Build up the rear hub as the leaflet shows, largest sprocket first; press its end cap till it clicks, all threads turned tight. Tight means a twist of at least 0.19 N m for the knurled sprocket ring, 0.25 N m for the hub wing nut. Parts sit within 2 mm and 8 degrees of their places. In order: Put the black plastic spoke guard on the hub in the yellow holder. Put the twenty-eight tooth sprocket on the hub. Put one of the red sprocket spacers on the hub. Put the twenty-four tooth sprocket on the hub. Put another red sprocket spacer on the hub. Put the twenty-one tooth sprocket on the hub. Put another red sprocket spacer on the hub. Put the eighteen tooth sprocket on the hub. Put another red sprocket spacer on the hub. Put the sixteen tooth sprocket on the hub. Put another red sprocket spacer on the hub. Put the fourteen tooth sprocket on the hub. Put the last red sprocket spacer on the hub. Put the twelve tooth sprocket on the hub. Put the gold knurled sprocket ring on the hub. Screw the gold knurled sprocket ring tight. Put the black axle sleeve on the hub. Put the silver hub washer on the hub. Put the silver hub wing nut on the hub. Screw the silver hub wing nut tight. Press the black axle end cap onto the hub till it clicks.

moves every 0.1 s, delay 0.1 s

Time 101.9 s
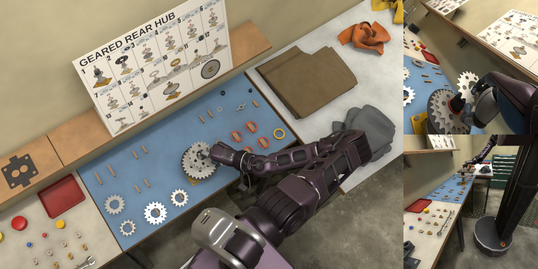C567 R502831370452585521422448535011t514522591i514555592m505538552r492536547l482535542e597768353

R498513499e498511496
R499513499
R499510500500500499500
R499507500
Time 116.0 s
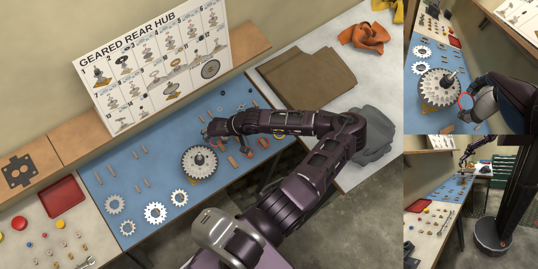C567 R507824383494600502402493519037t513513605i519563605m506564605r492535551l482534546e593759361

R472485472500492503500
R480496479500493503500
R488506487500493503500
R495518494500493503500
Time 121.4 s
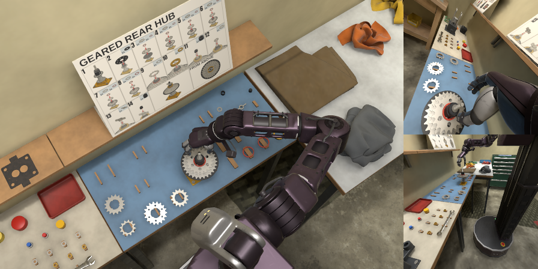C567 R496818372498600497400498500050t513508605i519570606m505571606r492534555l482533550e585770364

Rt500489500i496513500m499474483
Rt500484499i495516499m500470468
Rt500486498i495512498m501478466
Rm501491478
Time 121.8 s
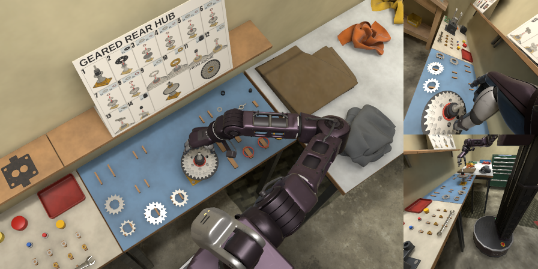C567 R496818372498600497400498500056t512495605i515586605m504541581r492534555l482533550e585770364

hold
Rm500499495
Rm500500496
Rt500503501i499498501
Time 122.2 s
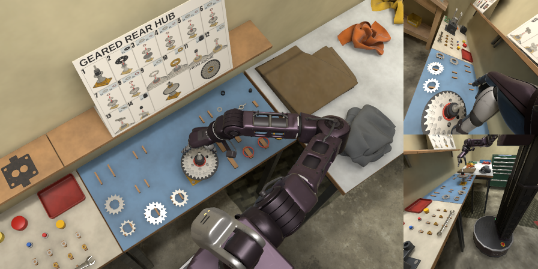C567 R496818372498600497400498500060t512490603i513589604m505536565r492534555l482533550e585770364

R499494498499506500500t500509500i499491499
R497487497499514501500t501514495i500489496
R494488492499518502500t500515488i500486488
R490495486499519502500t500511488i500489488
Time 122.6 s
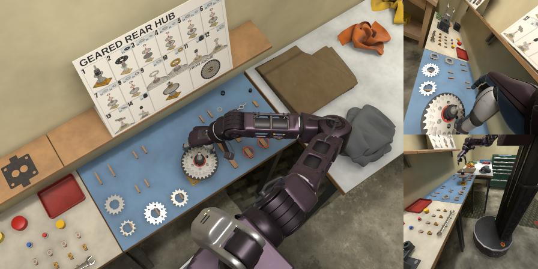C567 R495815372497600497401497513042t513502601i513577602m505536563r492534555l482533550e585769364

R485507480499519502500t501511492i501490492
R480518475499520503500t501511497i501490497
R478525473498520503500t501509499i501494500
R479528473499520503500i501495500
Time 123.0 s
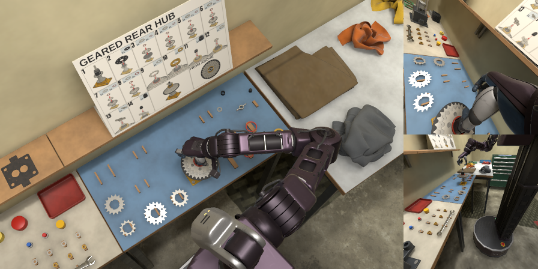C567 R488819363492600496409494540021t513516591i513563592m505536563r492534555l482533550e581780361

R480531474499520502500t500503499i500497499m500500499
R481531474499519502500t500498500i500499500
R481531475499519502500t500500499i500496499
R481531475499520502500t500498500i500499500
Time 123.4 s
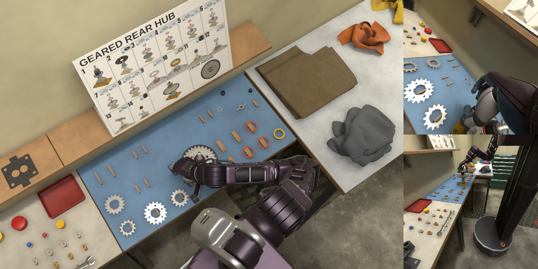C567 R480832353487599497424492564017t513518591i514560591m505536562r492534555l482533550e571801347

R480532474499520502500t501503499i501496499
R480531473500519502500t501501500i500501500m500500501
R480530473500519502500
R479528473499520502500
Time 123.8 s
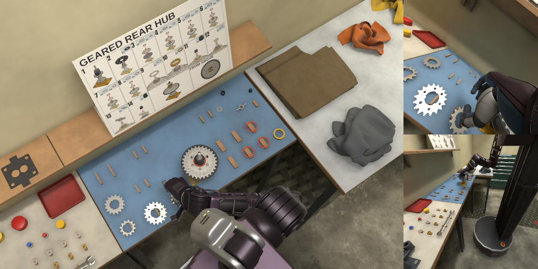C567 R472845342483599499446491583014t514520590i514558591m505536562r492534555l482533550e560815328

R479525473499520502500
R481521475499519502500
R484517478499519503500
R487513483499519503500
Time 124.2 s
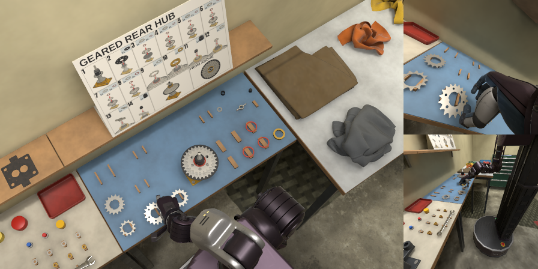C567 R463855332481598502472492596015t514520590i514559591m505536563r492534555l482533550e548821308

R490511488500516502500
R493510492500511501500
R496507495500506500500
hold
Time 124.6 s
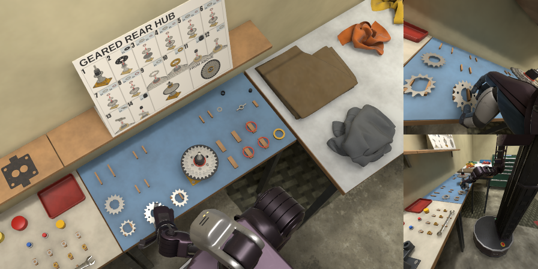C567 R460859327479598506492492599015t514520590i514559591m505536563r492534555l482533550e540821298

hold
hold
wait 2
R500500501
hold
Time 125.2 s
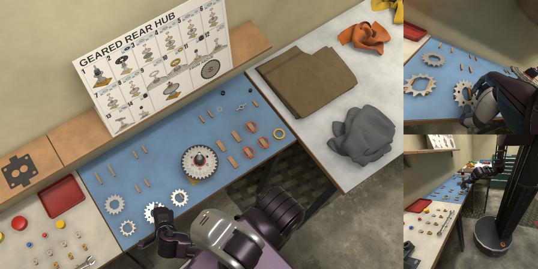C567 R459860327479598506493492599015t514520590i514559591m505536563r492534555l482533550e539821297

hold
R498507500
R497514501
R496516501
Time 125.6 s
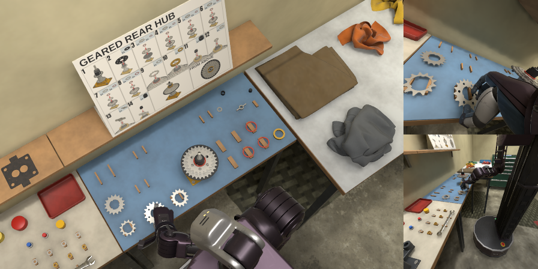C567 R459862328479598506493492599015t514520590i514559591m505536563r492534555l482533550e539821297

R496515500
R497511500
R498506500
R499502500
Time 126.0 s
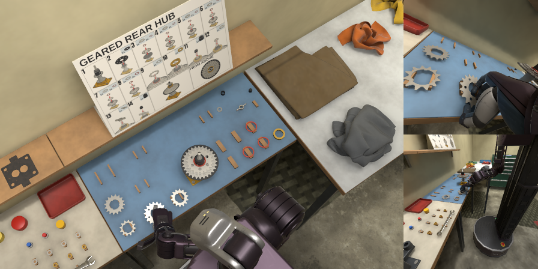C567 R458867328479598507493492599015t514520590i514559591m505536563r492534555l482533550e537821298

Ri500500501
Rt500505500i500496501
hold
R500502500i501495500
Rt500502500i501495500
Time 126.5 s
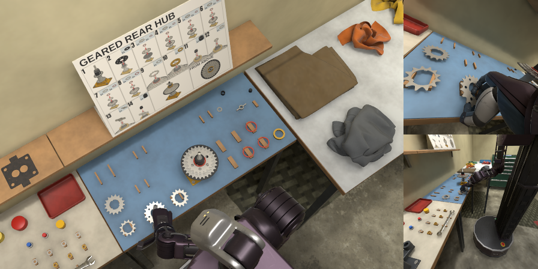C567 R458867328479597507493491599012t514523590i514558592m505536563r492534555l482533550e537821298

Rt500497500i500499499
Rt500502499i500496498m500500499r500500499
R500502500499500500500t500507497i501492496m500500497r500500498l500500498
Rt501511496i502489495r500500497
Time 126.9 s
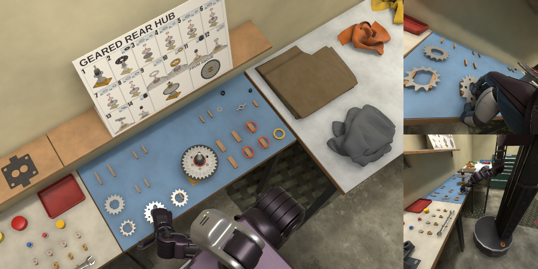C567 R458867328479598507493491599011t514523590i515556591m505536563r492534555l482533550e537821298

Rt501509496m500500497
Rt501509497m500500497r500500498l501500498
Rt500505498i500496500r500500498
Rt499502499i499499501m500500497r500500498l500500498
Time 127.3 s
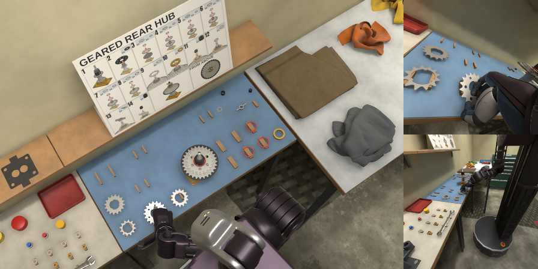C567 R458867328479597506493492599006t515525590i516552589m505536559r492534552l482533547e537821298

Ri500499501m500501499r500501499l500501499
hold
R499498500
R499494500500498500500
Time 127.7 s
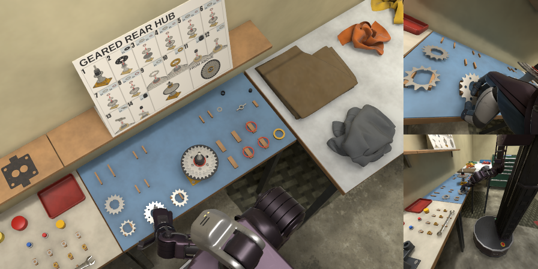C567 R458867328479597506493492599007t515525590i515552590m505537556r492534550l482534546e537821298

R501490501502492500500t500502499m500500501r499500501l500500501e509500500
R504488501505486500500e517500501
R510485504507483499500e526500507
R516483506507482499500
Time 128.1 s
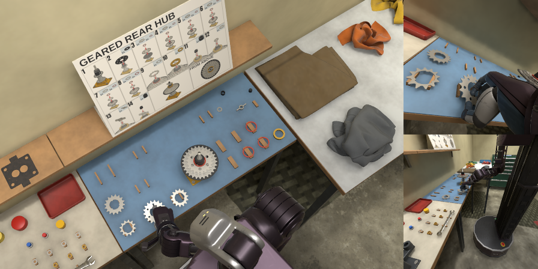C567 R459863328478597508480488597007t515526590i515553591m505537557r491534551l482534546e541821298

R522479509507482500500r500501499
R527476511507482500500m500500499l500500499
R529474512507482500500
R529474513507482500500
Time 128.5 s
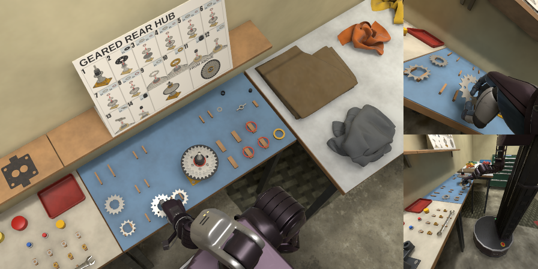C567 R471852333476596512452477585007t515526590i515553591m505537557r491535551l482534546e561818309

R528474514507483500500e541480540
R527474515507483500500m500500501
R526474516506482499500r500500501l501500501
R526474517506482499500
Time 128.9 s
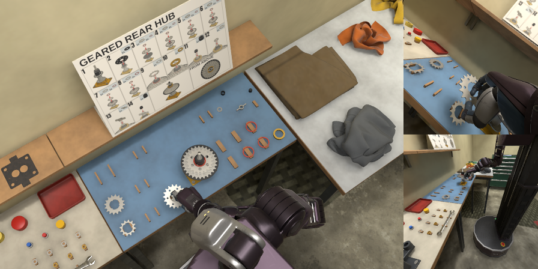C567 R482842338473595515435471570007t515526590i515553591m505537557r491535550l482534546e574811321

R526473519507482500500
R525473520507483500500
R524474522506485500500r500500499
R524474526505487500500m500500499l500500499
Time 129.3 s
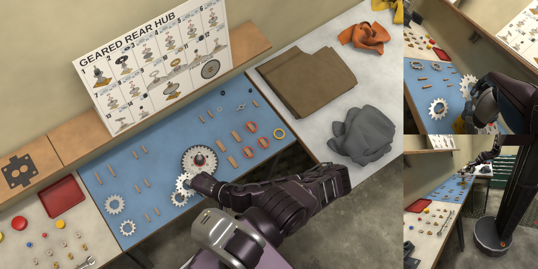C567 R493831346470594517420465548007t514526590i515553591m505537557r491535551l482534547e589793339

R523476531503492500500
R520480535r500500499l500500499e508433531
R512489534m500500499r500500499l500500499e502451522
R505499531
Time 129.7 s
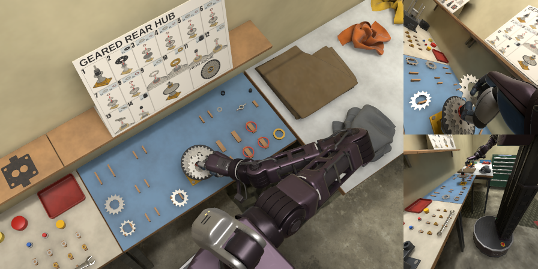C567 R502821360468593517415464539007t514525590i515553591m505537557r492535550l482534546e597766354

R499508524
R497513517
R496514511
R497513506
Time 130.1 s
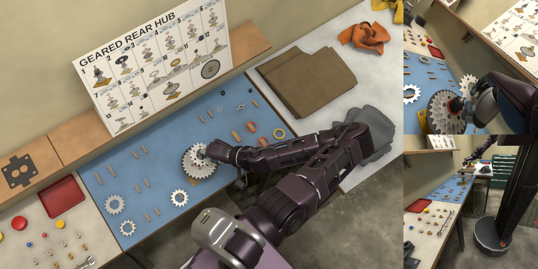C567 R503825369468593517415464539007t514525590i515553591m505537556r492535550l482534545e597762356

R497507502
hold
hold
hold
R499502500502500503500
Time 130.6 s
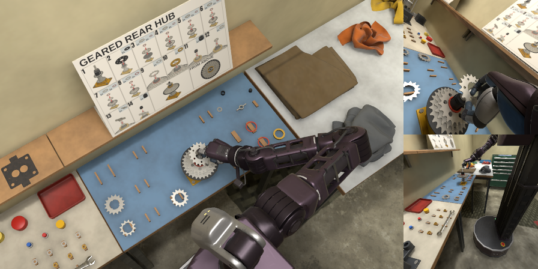C567 R502828370468593517415464539007t514525590i515553591m505537556r492535550l482534545e596766355

R499505500504500507500
R499506499505500509500
R500506499505500509500
R500509499503500506500
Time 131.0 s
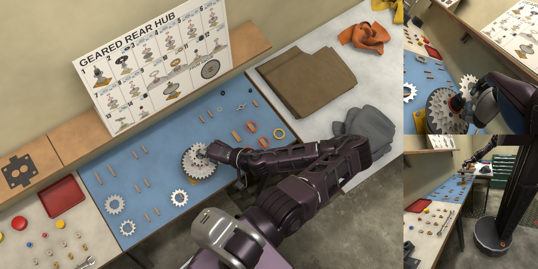C567 R502829371460589521419455537007t514525590i515553591m505537556r492535550l482534545e598771350

R500513499
R499515500
R498514501t501502499
R498510500m500500501
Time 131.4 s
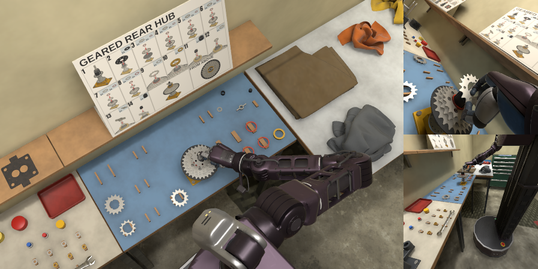C567 R502833370455586523421450536007t514525590i515553591m505537556r492535550l482534545e600779342

R497508500r500500501l500500501
R498507501
R498506501t500501499
Rt500501500i500499500
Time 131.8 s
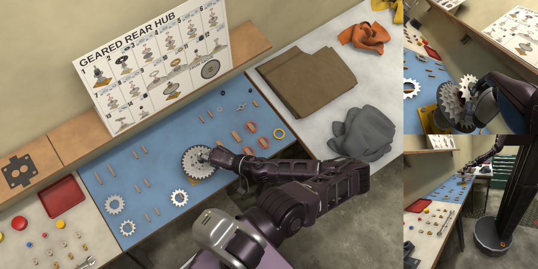C567 R503837370455586524421449536007t515525590i515553591m505537557r492535550l482534546e599782339

Rt500499500i500501500r500500499l500500499
R498501502t500497500i500503500
Rt500497500
hold
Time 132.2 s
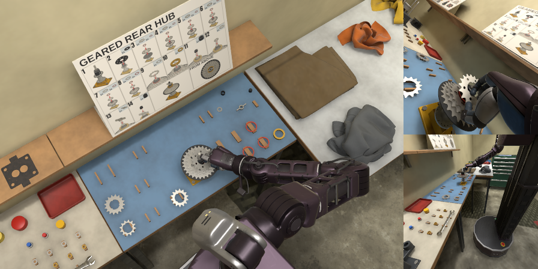C567 R503838370455586524421449535008t515524590i515553591m505537557r492535550l481534545e599783338

Ri499503500
R498501501
R499501501
Ri499503500
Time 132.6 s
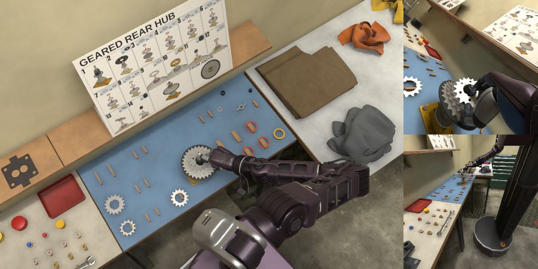C567 R503838370455586524421449535011t515522590i515554591m505537557r492535550l481534545e599783338

R499499501
R498494501498500497500
R499488501497500495500i500502500
R498485501497499494500
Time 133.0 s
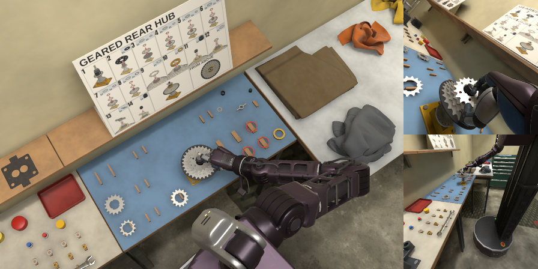C567 R503838369456587523421451536012t515522590i514556591m505537557r492535550l481534545e599782339

R499485501496499493500
R501484499496500492500
R504483498495500491500
R507482496494500491500i500501501r500500501l500500501
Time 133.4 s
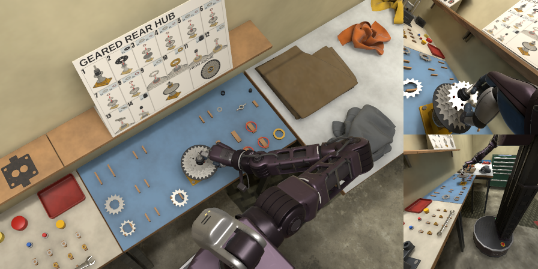C567 R504832370464592518416460537012t515522590i515557591m505537557r492535550l481534545e598769351

R509482494494499491500i500500501m500500503r500499502
R506488495497499494500m500499504r500499504
Rm500500504l500500501
Rt500500501m500500503r500500503
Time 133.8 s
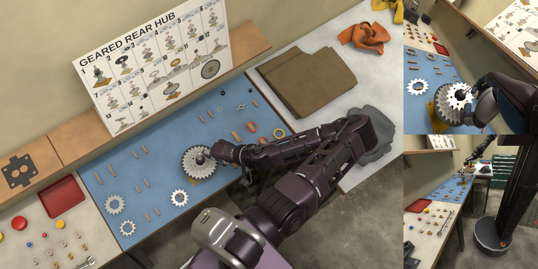C567 R507825368475596511412472539012t515522590i515558592m505537559r492534552l481534546e596755359

Rl500500501
Rl501500501
Rt500498504i499503505m500500504
Rt500489510i500513512m499504519
Rt501477513i502524513m499524537r500500501l500500501
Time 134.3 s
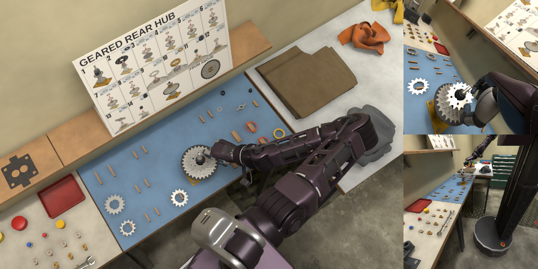C567 R508825368475596511412472539015t514521593i514560595m505536565r492534555l482534547e596754359

Rt499474509i503524507m500544537
Rt499479502i503516500m501544522l500500501
Rt498490499i504507498m501531506l500500501
Rt499495499m501515500
